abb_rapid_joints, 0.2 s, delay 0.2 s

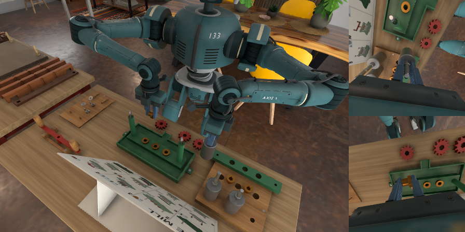R joints 101 33 -103 119 -85 80 -91, 367 -90 923, 1 -1 -100, 8 100 0, 24. L joints 96 45 -90 109 95 -92 -28, 431 169 968, 1 -1 -100, -100 5 -1, 16. Torso joints 359. Base. Camera 846 181 1475, -66 -24 -72, -38 92 5
T_ROB_R: MoveAbsJ [101.1,33.0,-102.6,118.8,-85.3,80.2,-90.9], vmax, fine, tool0;
T_ROB_R: g_MoveTo 23.8;
T_ROB_L: MoveAbsJ [96.3,44.7,-89.8,109.3,95.4,-92.4,-27.9], vmax, fine, tool0;
T_ROB_L: g_MoveTo 15.7;
Set_torso [359.0];
Set_base [0.0,0.0,0.0];

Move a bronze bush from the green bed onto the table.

T_ROB_R: MoveAbsJ [99.7,42.2,-105.1,129.8,-89.7,78.8,-87.4], vmax, fine, tool0;
T_ROB_R: g_MoveTo 0.2;
T_ROB_L: MoveAbsJ [96.6,44.7,-89.6,109.4,95.7,-92.7,-27.8], vmax, fine, tool0;
T_ROB_L: g_MoveTo 0.0;
Set_base [-0.1,-0.2,0.0];
